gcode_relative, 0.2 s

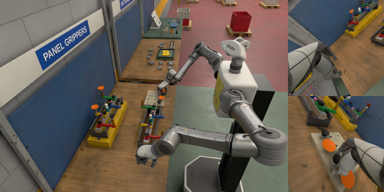R 534 -429 37, 0 1 -100, 84 55 1, 29, tips 13 20 134, 16 82 135, 7 47 80, -11 44 71. L 502 550 333, 0 0 -100, -98 20 0, 26, tips 14 -21 134, 16 -80 136, 7 -47 80, -11 -44 71. Base. Camera 372 1093 1134, 18 -79 -58, -98 -19 -5

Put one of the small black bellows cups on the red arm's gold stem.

T1 G91 G1 X0.2 Y0.1 Z-0.3 A0.0 B0.0 C0.0 S23.4
T1 M100 (index) 0.0 -1.2 0.0
T2 G91 G1 X0.0 Y0.0 Z0.0 A0.0 B0.0 C0.0 S26.3
